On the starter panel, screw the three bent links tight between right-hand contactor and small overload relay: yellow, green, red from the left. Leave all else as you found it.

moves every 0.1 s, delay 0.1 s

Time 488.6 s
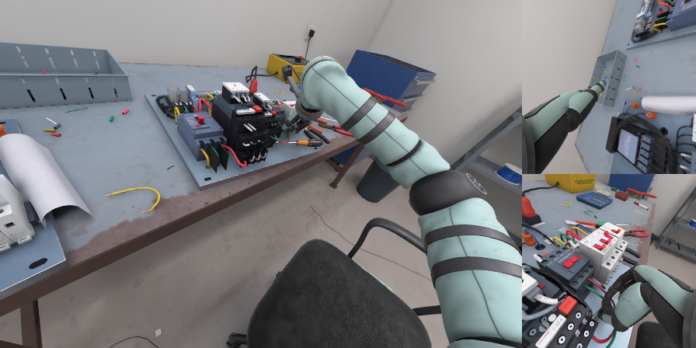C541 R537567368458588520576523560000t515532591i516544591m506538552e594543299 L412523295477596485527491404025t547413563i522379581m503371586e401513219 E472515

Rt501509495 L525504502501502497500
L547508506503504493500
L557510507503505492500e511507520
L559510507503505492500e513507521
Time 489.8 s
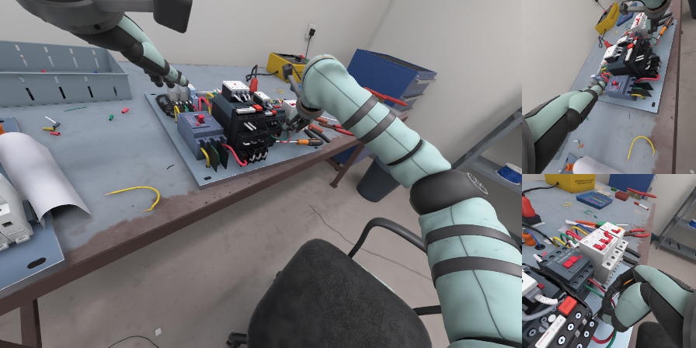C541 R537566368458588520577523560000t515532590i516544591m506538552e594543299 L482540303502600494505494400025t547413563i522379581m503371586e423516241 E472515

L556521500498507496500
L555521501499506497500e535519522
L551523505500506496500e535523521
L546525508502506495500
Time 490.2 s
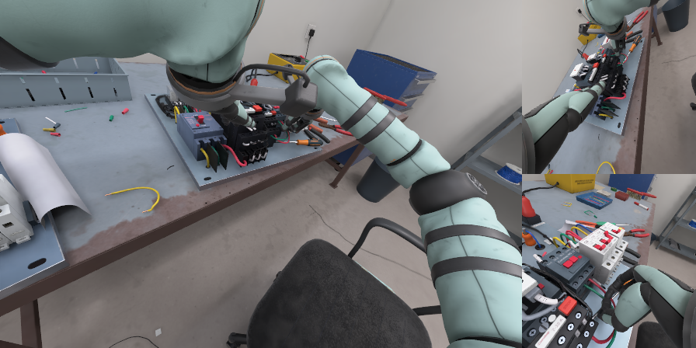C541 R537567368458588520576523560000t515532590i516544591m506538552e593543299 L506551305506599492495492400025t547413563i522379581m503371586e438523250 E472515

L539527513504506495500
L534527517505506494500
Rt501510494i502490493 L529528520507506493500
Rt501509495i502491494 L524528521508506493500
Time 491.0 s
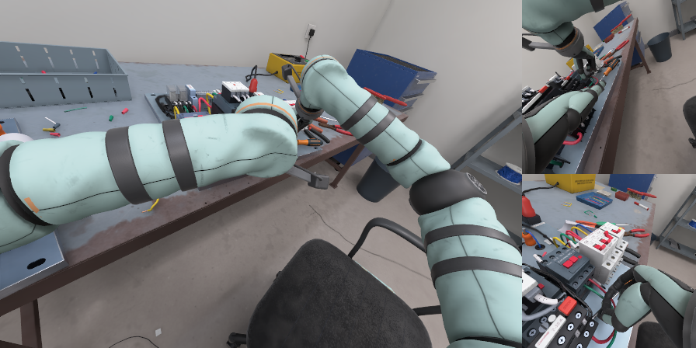C541 R537566368458588520577523560000t514532590i516544591m506538552e593543299 L528573322521597510480515403025t547413563i522379581m503371586e451545256 E472515

L501514517511501497500
L501511515509501497500
L502506513506501498500
L502502511
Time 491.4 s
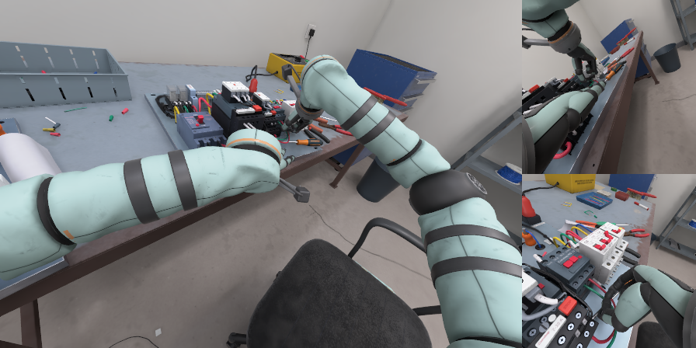C541 R537566368458588520577523560000t514532590i516544591m506538552e594543299 L530578329525594522479527406025t547413563i522379581m503371586e452551256 E472515

L501499510
L501497509
L501496506
L501495503
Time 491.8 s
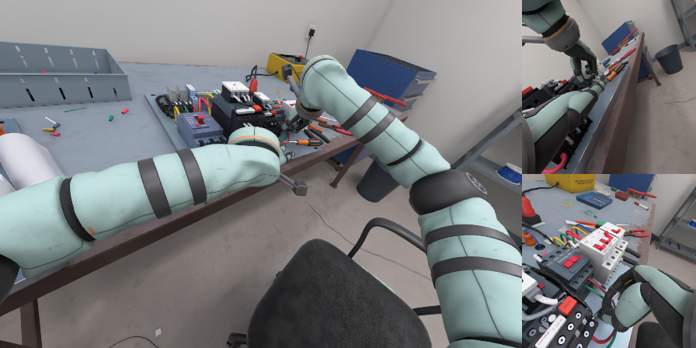C541 R537566368458588520577523560000t514532590i516544591m506538552e593543299 L530578334525594522479528406025t547413563i522379581m503371586e455551257 E472515

L500495501
L500497499
hold
hold
hold
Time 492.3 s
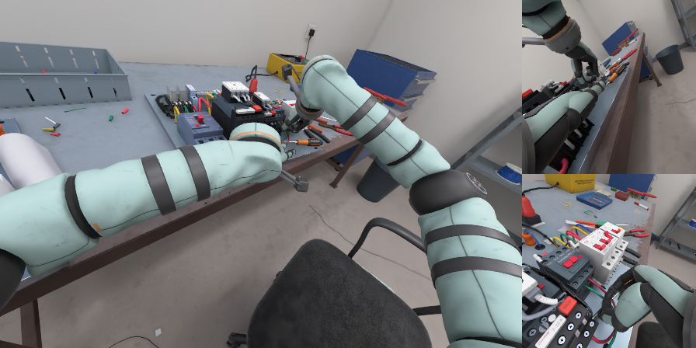C541 R537566368458588520576523560000t514532590i516544591m506538552e593543299 L531578335525594522479528406025t547413563i522379581m503371586e456551257 E472515

hold
L499498498
L498497498
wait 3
Rt500505498i501495497
Rt500501500i500499500
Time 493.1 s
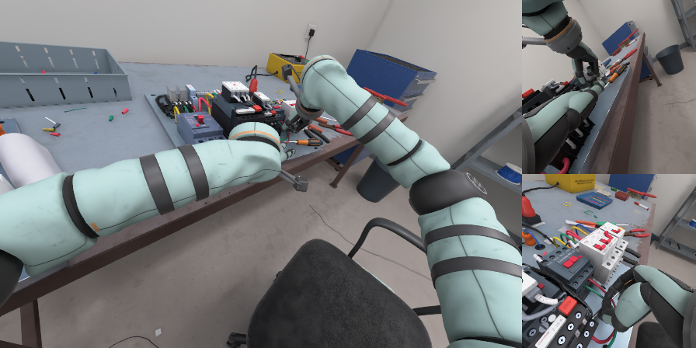C541 R537566368458588520576523560000t514532591i516544591m506538552e593543299 L530577334525594523479528406025t547413563i522379581m503371586e456550257 E472515

Rt500499500i500501500
Rt500498500i500502500
Rt500497500i500503500
Rt500494500i499507500m500499503
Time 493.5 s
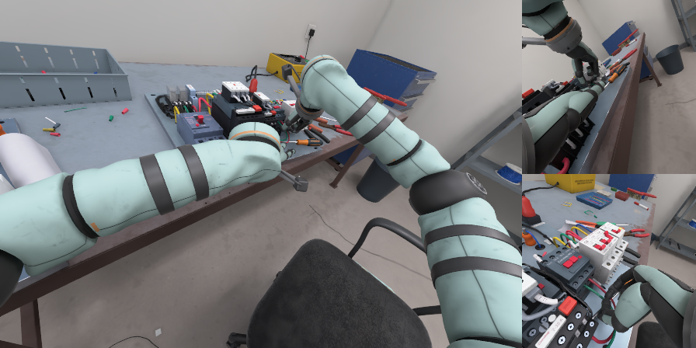C541 R537566368458588520577523560000t514531591i516546592m506538552e593543299 L530577334525594522479528406025t547413563i522379581m503371586e456550257 E472515

Rt500496500m500500505
Rm500500506
Rm500500505
Rm500500505
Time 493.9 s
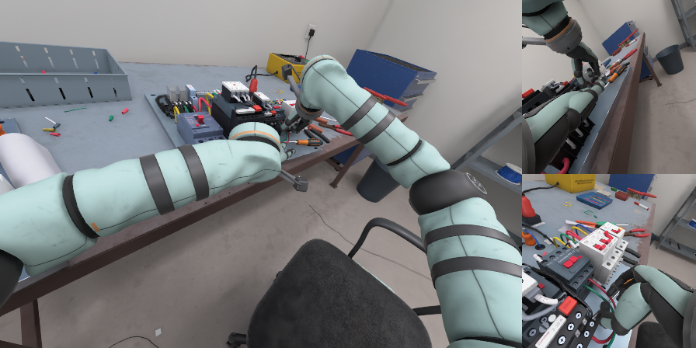C541 R537566368458588520577523560005t514527591i515552592m506537558e593543299 L530577334525594522479528406025t547413563i522379581m503371586e456550257 E472515

R501496498m500500502
R503492497m500500502
R507486493
R512482489
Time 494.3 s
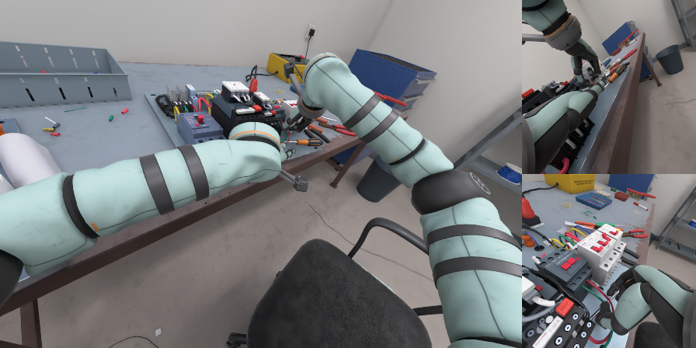C541 R539564367458588520576522560005t514527591i515552592m506537561e595541298 L530577334525594522479528406025t547413563i522379581m503371586e456550257 E472515

R517481490501494498500m500500501
R522483496501485493500
R525487503501478490500
R524491508502474489500
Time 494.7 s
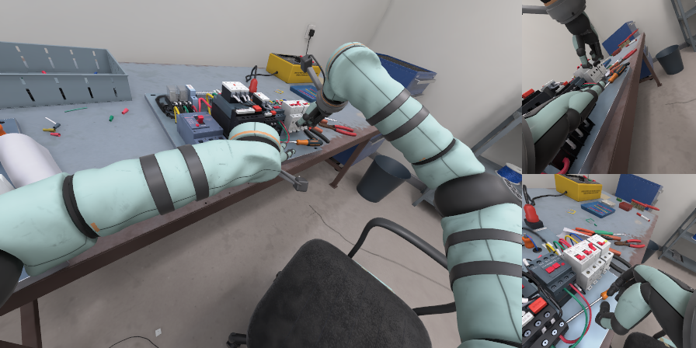C541 R548558366462592514565516575005t514527591i515552592m506537562e602539294 L530577335525594523479528406025t547413563i522379581m503371586e456551257 E472515

R523493509502473489500
R523493509502473488500
R521494509502473488500
R519496509502473489500
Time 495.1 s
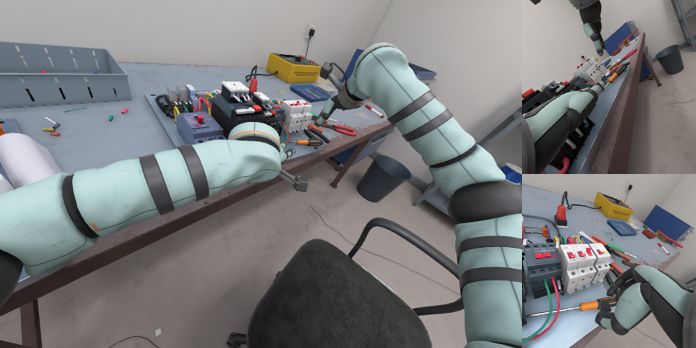C541 R558556370475597503531505595005t514527591i515552592m506537562e606540291 L530577334525594523479528406025t547413563i522379581m503371586e455551257 E472515

R516500508503473489500
R513504508503473488500
R511506508502473488500
R508508507502473488500
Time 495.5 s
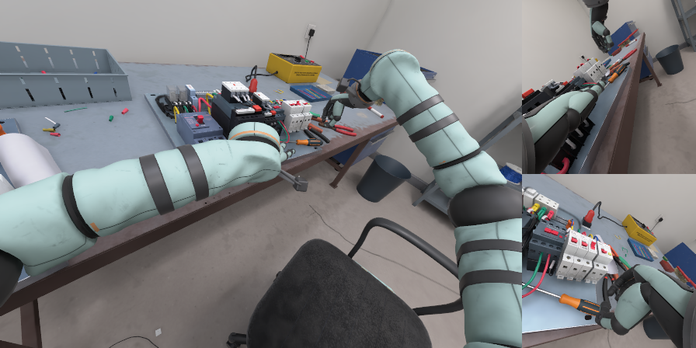C541 R565558374491600499491500600005t514527591i515552592m506537562e606542291 L530577334525594522479528406025t547413563i522379581m503371586e455551257 E472515

R505507504502479491500
R502503501501490496500
R501499499501497498500
hold
